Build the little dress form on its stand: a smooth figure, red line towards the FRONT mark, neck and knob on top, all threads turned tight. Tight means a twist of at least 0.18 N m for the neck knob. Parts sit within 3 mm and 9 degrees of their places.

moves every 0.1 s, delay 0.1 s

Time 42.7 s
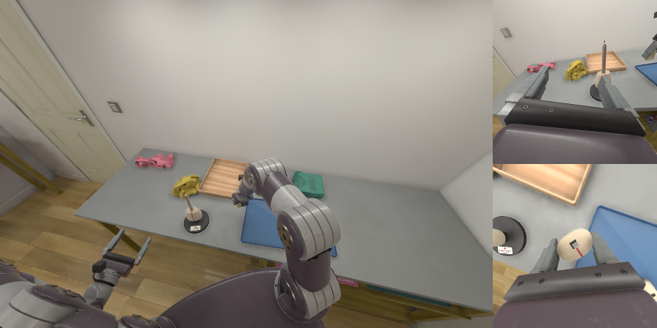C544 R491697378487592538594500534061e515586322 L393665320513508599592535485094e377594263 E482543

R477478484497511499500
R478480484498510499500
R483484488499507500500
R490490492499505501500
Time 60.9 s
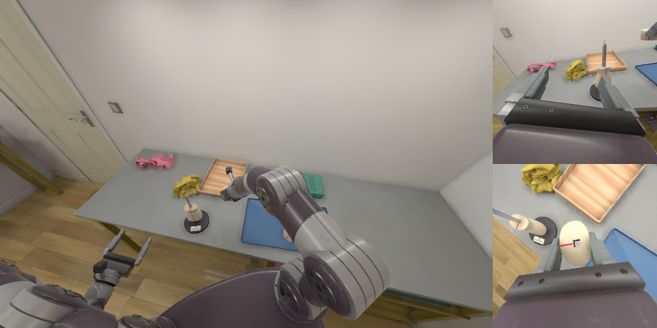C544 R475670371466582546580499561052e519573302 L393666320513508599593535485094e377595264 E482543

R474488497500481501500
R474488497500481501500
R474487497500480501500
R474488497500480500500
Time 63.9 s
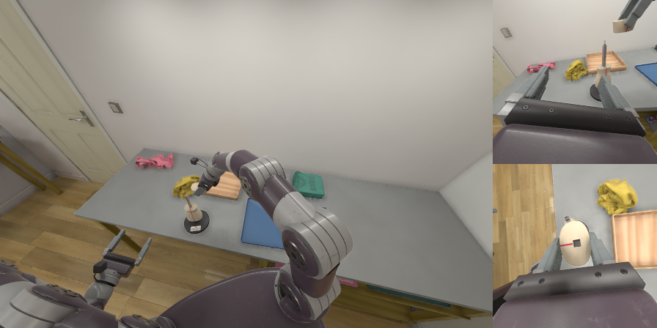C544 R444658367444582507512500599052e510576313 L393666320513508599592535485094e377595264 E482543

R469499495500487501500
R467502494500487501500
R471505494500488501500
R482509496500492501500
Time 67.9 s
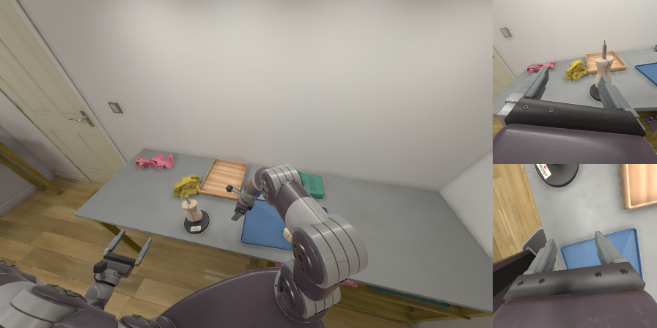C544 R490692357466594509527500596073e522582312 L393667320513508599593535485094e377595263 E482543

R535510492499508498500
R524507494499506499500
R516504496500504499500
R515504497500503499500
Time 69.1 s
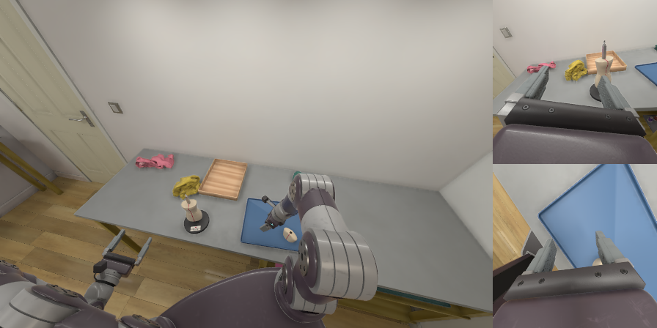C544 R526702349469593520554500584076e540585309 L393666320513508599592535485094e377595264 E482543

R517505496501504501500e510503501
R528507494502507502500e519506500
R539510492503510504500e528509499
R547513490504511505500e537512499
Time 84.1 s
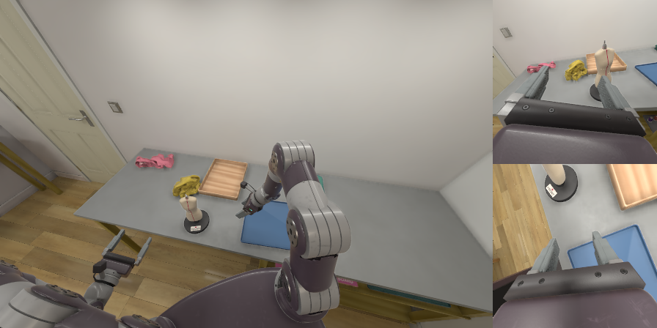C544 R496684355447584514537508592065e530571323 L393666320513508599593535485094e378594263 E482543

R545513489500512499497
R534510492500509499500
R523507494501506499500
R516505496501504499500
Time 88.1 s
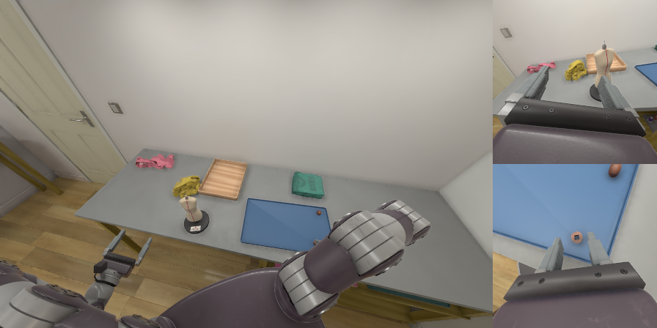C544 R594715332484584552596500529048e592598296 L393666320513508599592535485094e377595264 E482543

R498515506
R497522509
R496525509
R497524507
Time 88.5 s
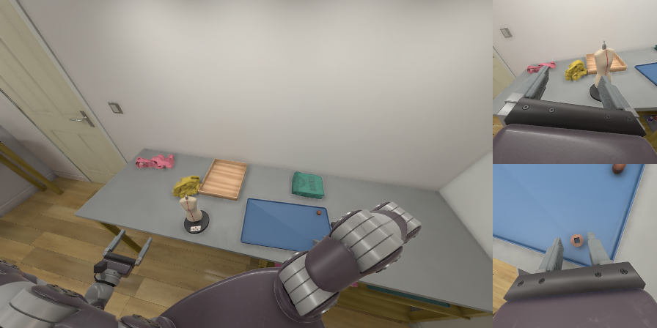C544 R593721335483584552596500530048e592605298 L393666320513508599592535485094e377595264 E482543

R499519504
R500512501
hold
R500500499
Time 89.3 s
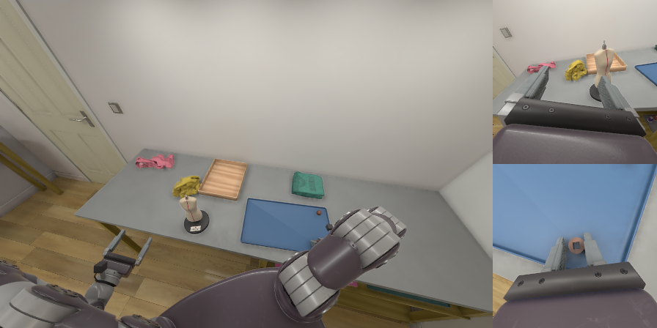C544 R592730336484584552596500529028e592613300 L393667320513508599592535485094e377595264 E482543

R500500500
hold
R500500500500500500497
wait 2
R500494500
R500486500
R499475500
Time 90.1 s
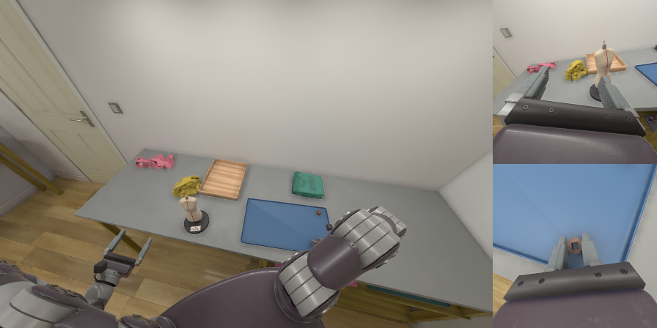C544 R592729336484584552596500529028e592612300 L393667320513508599592535485094e377595264 E482543

R495465500500499500500
R485460502500496500500
R473460505500493500500
R460467507500490501500
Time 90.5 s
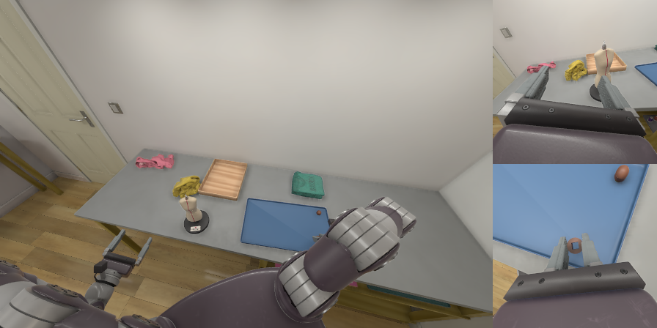C544 R589716337483584552595500532028e589599300 L393666320513508599592535485094e377595264 E482543

R451474509501488501500
R446480509501486501500
R445481509500485501500
R446482508500486501500
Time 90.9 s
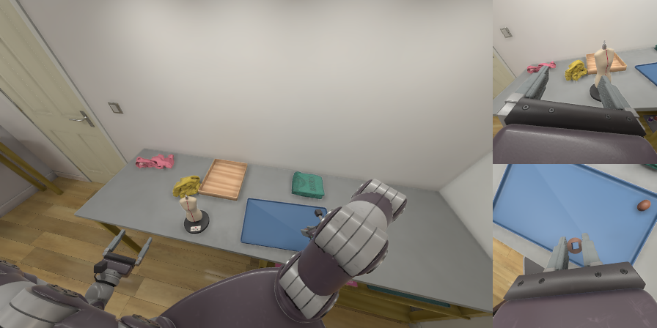C544 R571704340475584548588499547028e577587305 L393667320513508599592535485094e377595264 E482543

R450484507500487501500
R460487506500490501500
R470490504501492501500
R480493502501495501500
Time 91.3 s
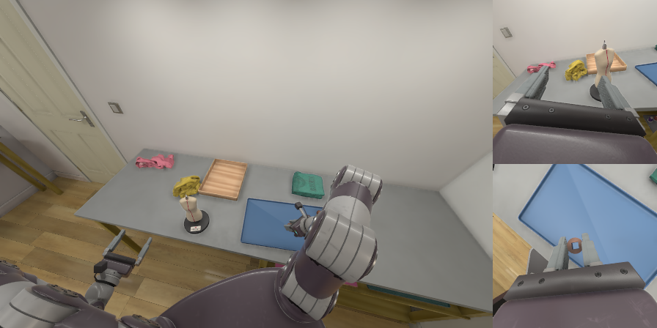C544 R550697344467584542579499562028e564580310 L393667320513508599593535485094e377595264 E482543

R487495502500496501500
R484494502500495501500
R476492503500493501500
R464488505500491501500
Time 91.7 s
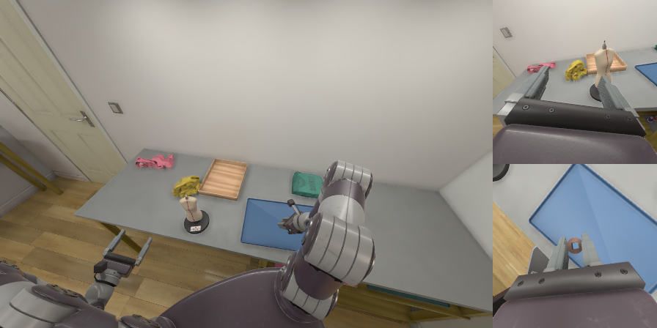C544 R542695345464584540574500567028e558578311 L393667320513508599592535485094e377595264 E482543

R455484507500489501500
R453483507500488500500
R456485506500488500500
R467488505501491501500
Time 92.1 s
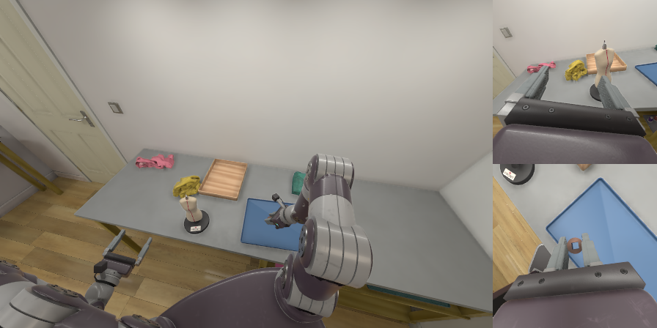C544 R525689348458584534563500578028e547573313 L393667320513508599593535485094e377595264 E482543

R479492504501494501500
R486494502500496501500
R488495501500496501500
R481493502500495501500
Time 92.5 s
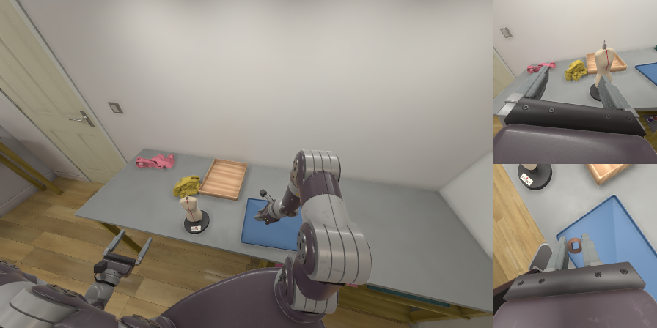C544 R514686350455584530555500584028e539570314 L393667320513508599592535485094e377595264 E482543

R470489504500492501500
R459486506500489500500
R453484507500488500500
R455484506500488501500
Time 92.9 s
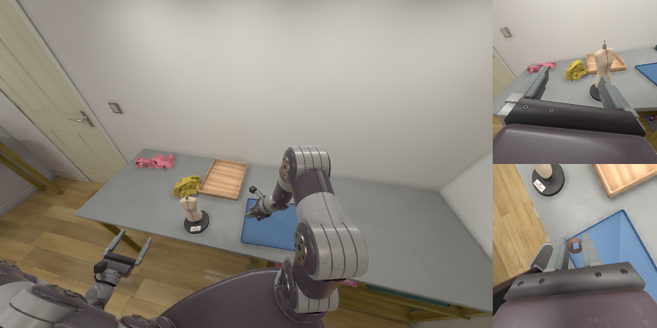C544 R501682352452584524545500589028e532568315 L393667320513508599592535485094e377595264 E482543

R463486505500490501500
R474489504500493501500
R484493502501495501500
R488495502501496501500
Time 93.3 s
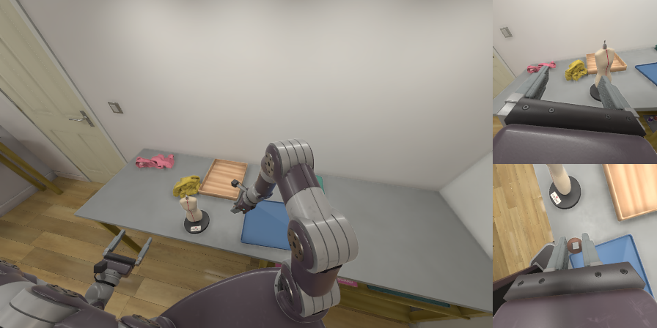C544 R485676354449584517532500595028e524565316 L393667320513508599593535485094e377595263 E482543

R486493502500496501500
R476490504500494501500
R465487506500491501500
R456484507500488500500
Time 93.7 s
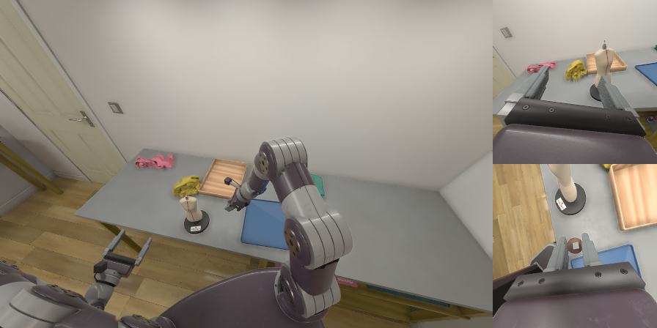C544 R477673356447584513525500597028e520564317 L393667320513508599592535485094e377595264 E482543

R450482507500486500500
R448482507500486501500
R450482507500487501500
R455483507500488501500
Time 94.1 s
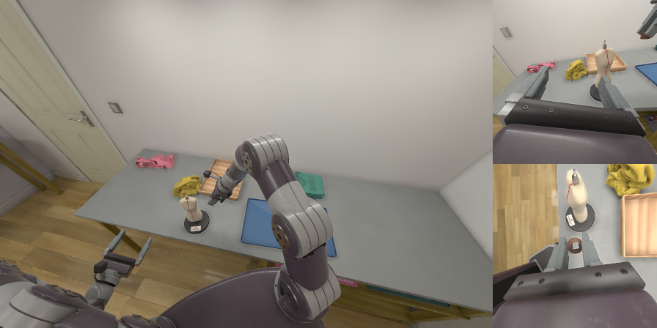C544 R456667359446584503506500600028e510565319 L393667320513508599593535485094e377595263 E482543

R462485506500490501500
R474489504501493501500
R485493502501495501500
R493495500
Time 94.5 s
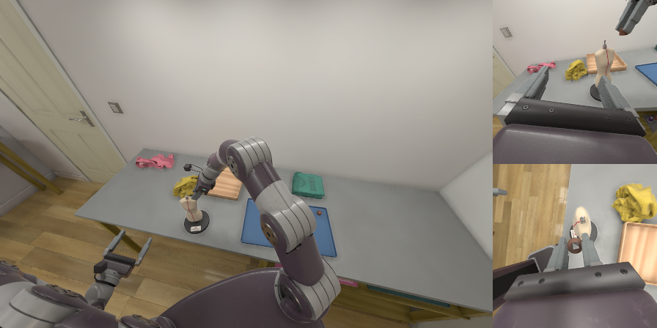C544 R440661361446584495491500600028e502568321 L393667320513508599593535485094e378595263 E482543

hold
hold
hold
hold
hold
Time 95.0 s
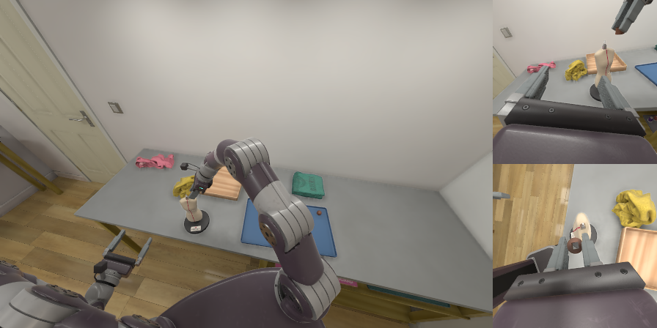C544 R438660362446584494488500599028e501569321 L393667320513508599593535485094e377595263 E482543

hold
R503499500
hold
R502499499
hold
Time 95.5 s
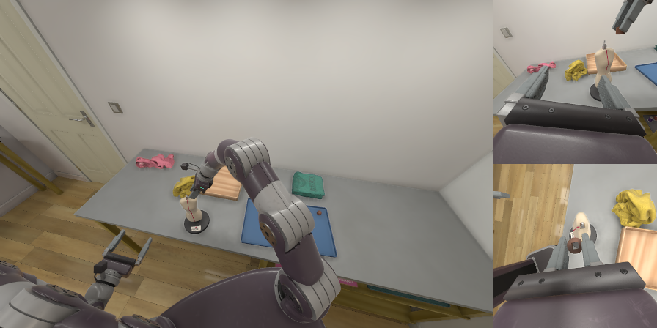C544 R438660362446584494489500599028e501569321 L393667320513508599593535485094e377595263 E482543

hold
R497499501e499507500
R491499503
R482499505
R476499507
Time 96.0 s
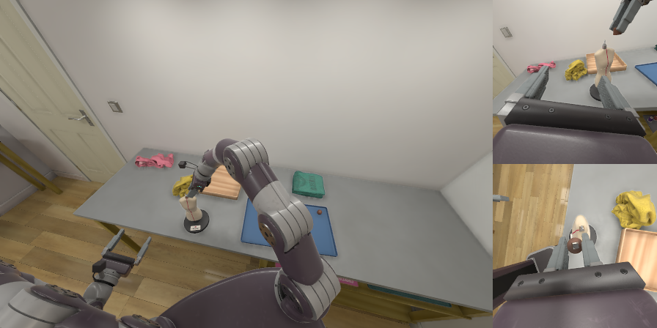C544 R435658363446584494488500599028e501569321 L393665320513508599592535485094e378593263 E482544

R478505506
R485509505
R493513502
R499514500
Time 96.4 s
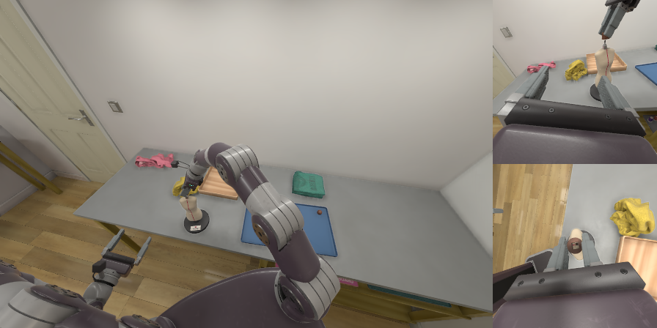C544 R427661365446584493488500599028e496576323 L393665320513508599593535485094e378593263 E482543

R502515499
R502515499
R501512499
R501509499500500500517
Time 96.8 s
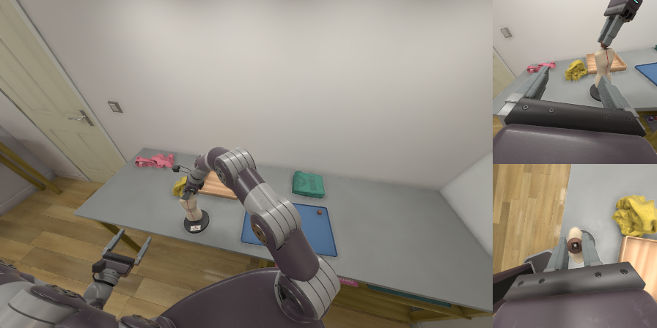C544 R426668365446584494488500599028e494580325 L393665320513508599593535485094e378593263 E482543

R502505499
hold
hold
hold
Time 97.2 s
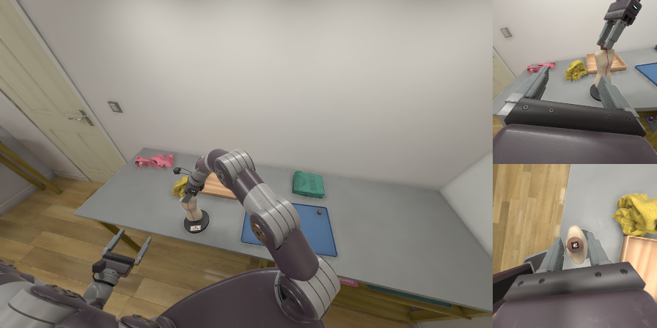C544 R426670365446584494488500599045e493581325 L393665320513508599593535485094e378593263 E482543

hold
R505495500
R512491501
R522484502
R532480502500499500500
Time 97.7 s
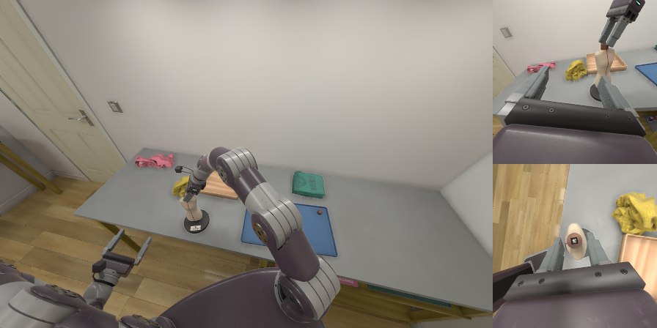C544 R430668366446584494488500599045e495579325 L393665320513508599593535485094e378593263 E482543

R542482503501496499500
R550488503503492497500
R555500503505487496500
R556511503506484495500
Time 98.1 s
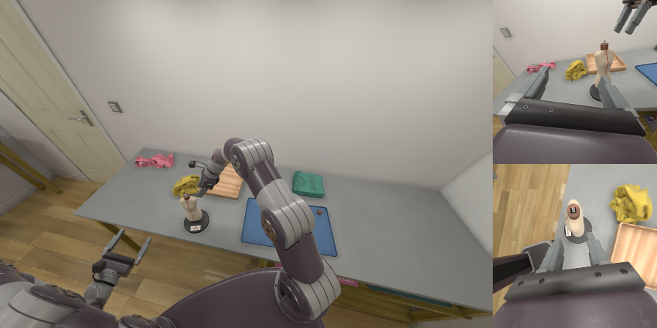C544 R447662367448585493481497598045e504571324 L393665320513507599592535485094e378593263 E482543

R557517503507483494500
R557519502507482494500
R557518502507482494500
R555518502507483494500
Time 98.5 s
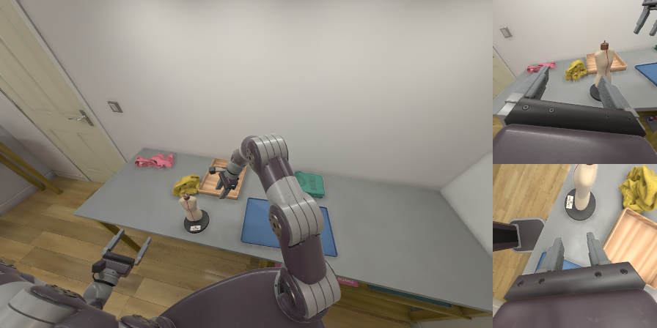C544 R471669369457590489456490589045e514570327 L393665320513508599592535485094e378593263 E482543

R549515502506484495500
R540513501504487496500
R528509501503491497500
R519506501502494497500
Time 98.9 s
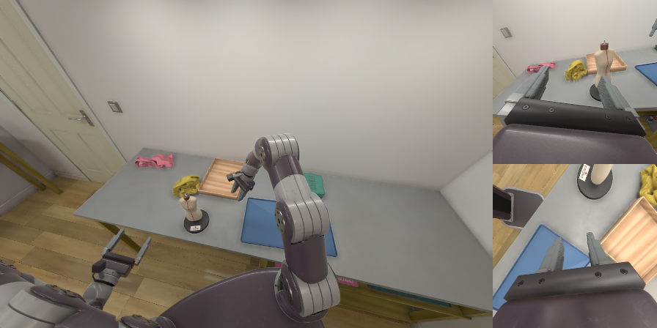C544 R489675370464593488438486577045e521571330 L393665320513508599592535485094e378593263 E482543

R516504500502495498500
R519505500503494498500
R529509501504491497500
R540512502504487496500
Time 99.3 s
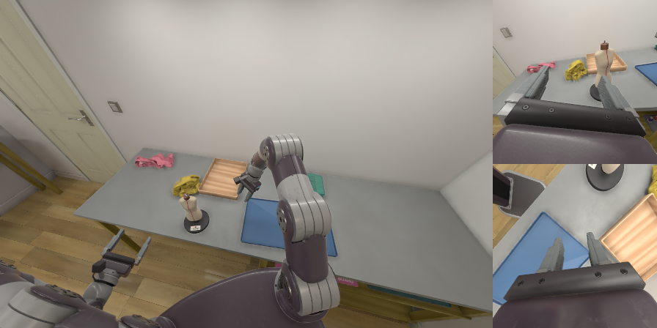C544 R497678370468594489431485571045e525572331 L393665320513508599593535485094e378593263 E482543

R549515503505484496500
R552516503506483495500
R547515502505485495500
R538511501504488496500
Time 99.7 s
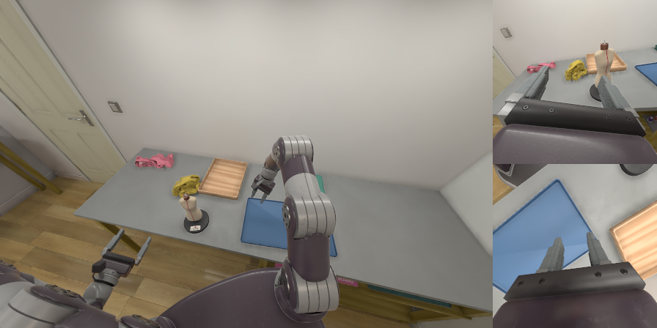C544 R517684372476597489416485552045e532574333 L393665320513508599592535485094e377593263 E482543

R526507501503492497500
R516505501502495498500
R515504500501495498500
R519505500502494498500
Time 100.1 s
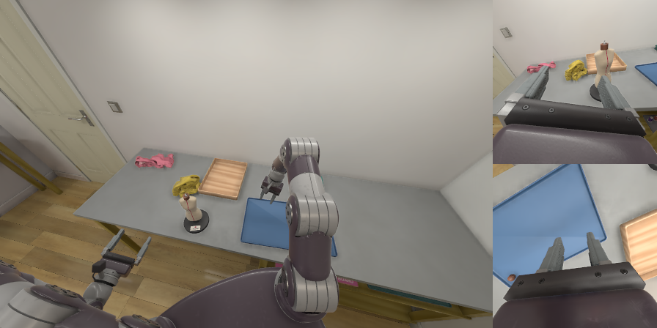C544 R527687372481598491410486541045e538577335 L393665320513508599592535485094e378593263 E482543

R530509502503490497500
R542513503504486497500
R549515503504484496500
R551516503504483496500
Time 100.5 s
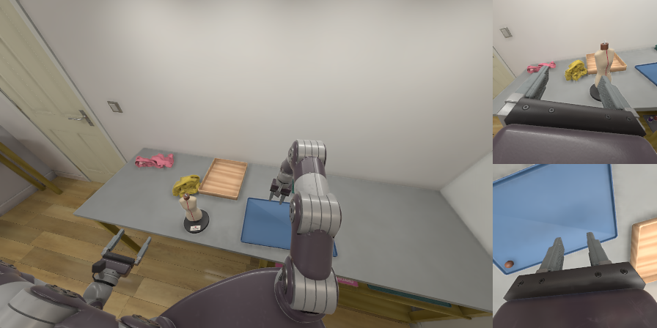C544 R541692374486599492404488525045e544580336 L393665320513508599592535485094e378593263 E482543

R545514502504485496500
R536510501503488497500
R523506501502492498500
R515503501501495498500
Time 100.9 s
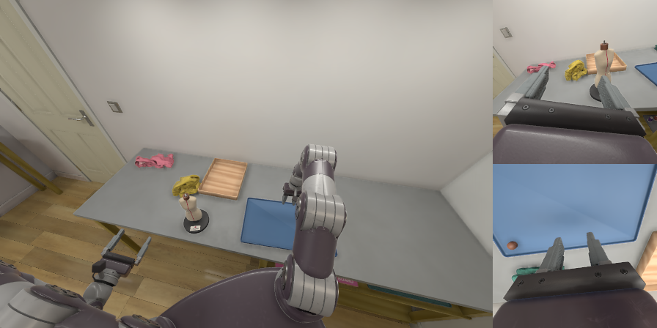C544 R558698375491599494400491505045e553585337 L393665320513508599592535485094e377593263 E482543

R515504501501495498500
R520506501501494499500
R532509501502490498500
R543513502503486498500
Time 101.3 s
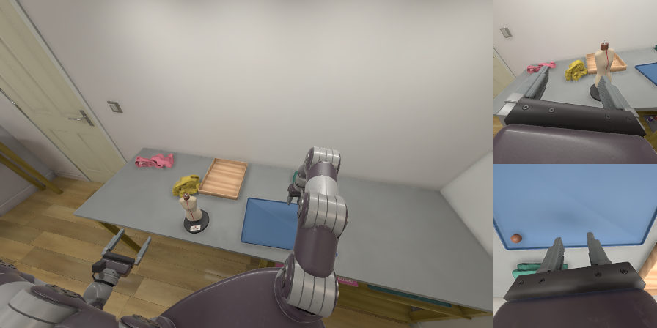C544 R566700375493600495400493495045e557588337 L393665320513508599592535485094e378593263 E482543

R550516503503483498500
R554517503503481497500
R555517503503481497500
R554516503502482498497
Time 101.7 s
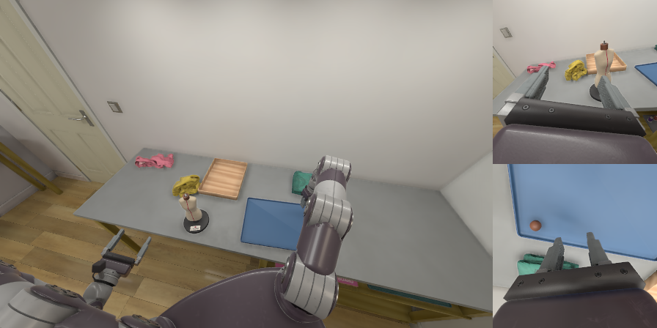C544 R588707377497600498405496470045e568597337 L393665320513508599592535485094e377593263 E482543

R549515503502483498497
R542513502502486498497
R529508501501490498500
R518504501501494498500
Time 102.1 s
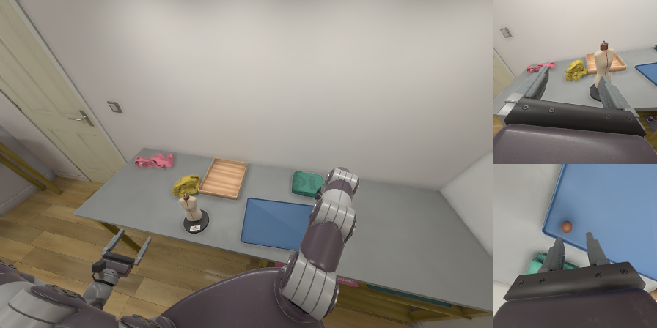C544 R607714378499600499414498449042e578609335 L393665320513508599592535485094e377593263 E482543

R508501500501497499500
R502500500
hold
hold
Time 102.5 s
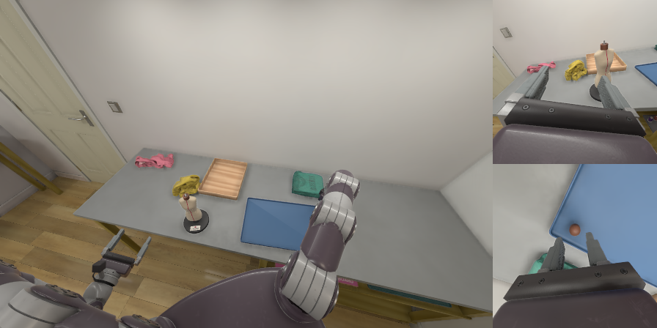C544 R610715379500600500416499445042e581613334 L393665320513508599592535485094e377593263 E482543

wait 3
R499498499
R498498499
hold
hold
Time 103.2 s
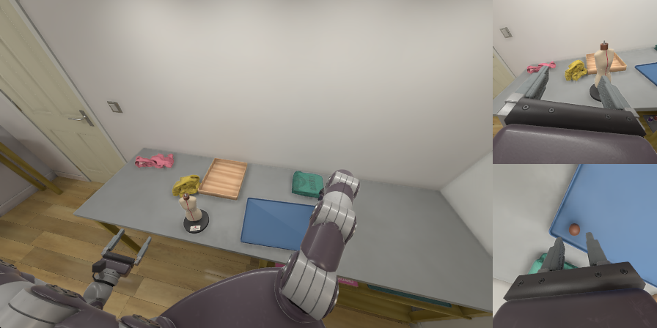C544 R610714378500600500416500445042e580613334 L393665320513508599592535485094e377593263 E482543

hold
R500503499
R500508499
R500515499
R500520499
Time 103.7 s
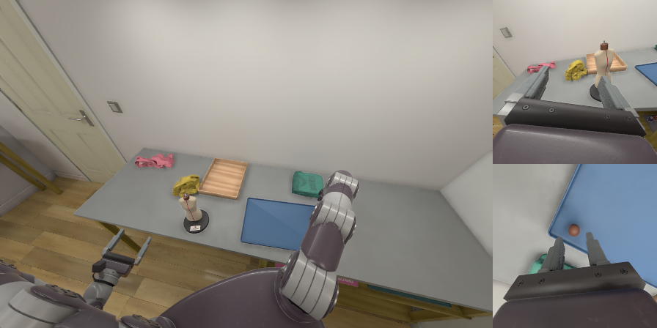C544 R610716379500600500416500445042e580615334 L393665320513508599592535485094e377593263 E482543

R500524499
R500524499
R500518499
R499510499
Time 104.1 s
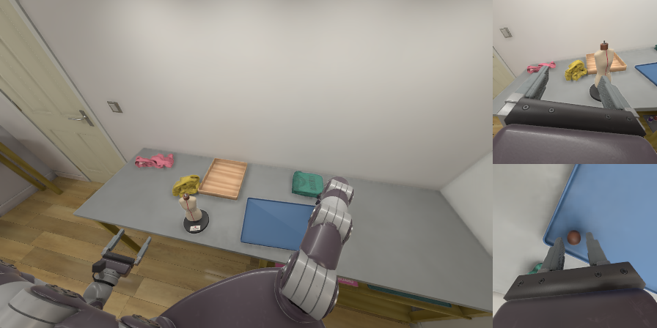C544 R610726378499600499416499445042e580625334 L393665320513508599592535485094e377593263 E482543

R499504499
hold
hold
R500498499501500500481
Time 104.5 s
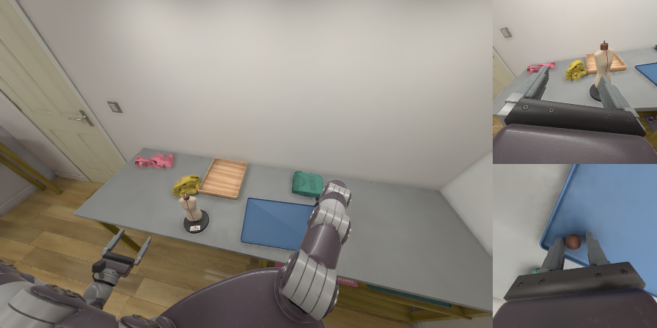C544 R609729378500600500416500445042e580628334 L393665320513508599592535485094e377593263 E482543

hold
hold
hold
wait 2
R500494499
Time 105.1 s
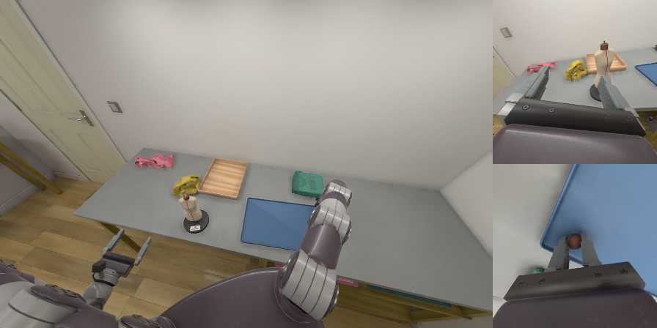C544 R609729378500600500416500446026e580627334 L393665320513508599592535485094e377593263 E482543

R500488499
R500482499
R500479500
R500483499
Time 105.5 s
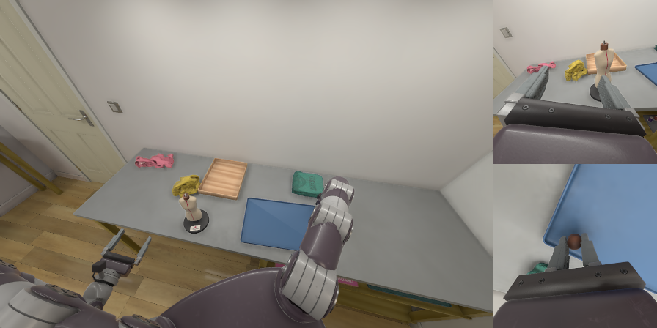C544 R610724379500600501416500446026e580622334 L393665320513508599592535485094e377593263 E482543

R499489499
R500492499
R500493499
R500493499
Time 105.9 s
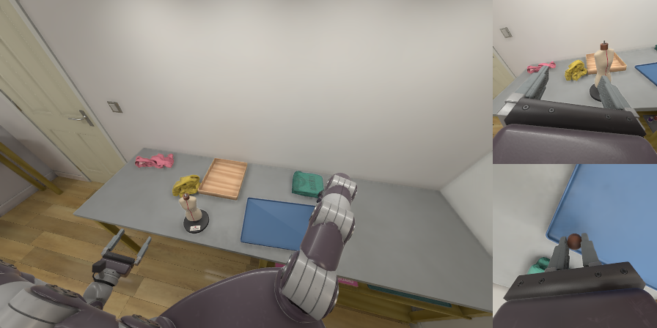C544 R610719378500600500416500445026e580617334 L393665320513508599592535485094e377593263 E482543

R500493499
R500492499
R500492499
R500491499
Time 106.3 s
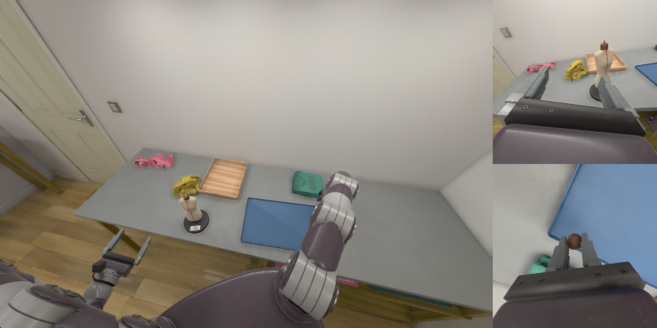C544 R610717379500600500416500445026e580615334 L393665320513508599592535485094e377593263 E482543

R499491499
hold
R500497499
hold
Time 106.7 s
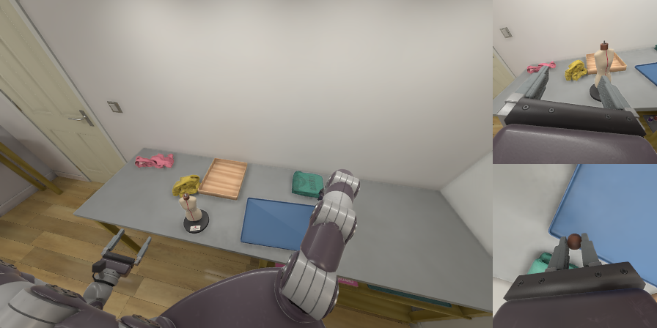C544 R609714378500600500416500445026e580612334 L393665320513508599592535485094e377593263 E482543

hold
B500500501
B500503510
B499507527
B498512545
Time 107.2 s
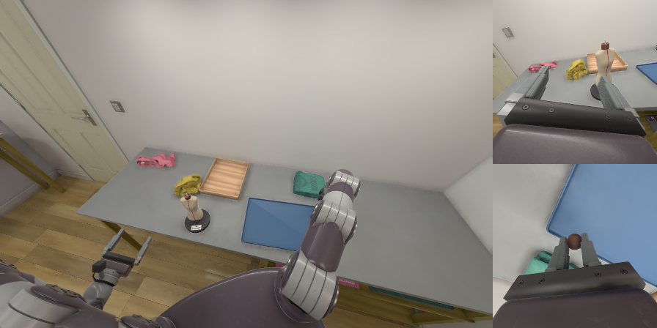C544 R609715378499600500416500446026e581612333 L392665320513508599592535485094e377593264 E482543

R497497499500500499500 B497515557
B496516560
B497515557
B498512546
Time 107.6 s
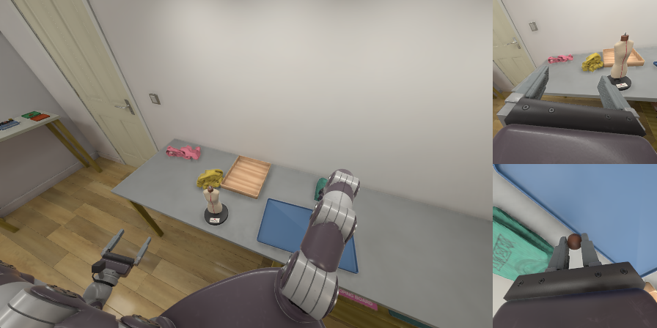C544 R610714378500600500416500445026e584612333 L393665319513508599593535485094e379594266 E482543

R502500499 B499507530
B500502514
B503500515
B508498529
